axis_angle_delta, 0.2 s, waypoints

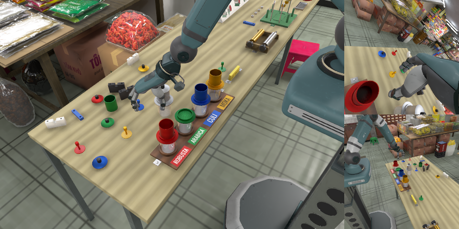R 491 354 177, 1 1 -100, 79 61 1, 69, tips 15 5 125, 24 89 126, 6 89 126. Base. Camera -3 754 775, 49 -50 -71, -75 -66 -5

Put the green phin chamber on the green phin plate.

position: 5.9 -0.4 -1.1; rotation: 0.00 -0.02 -1.00 3.5; gripper: 6.9; thumb: 0.0 0.0 0.0; index: 0.0 0.0 0.0; middle: 0.0 0.0 0.0
base: 0.0 0.0 0.0
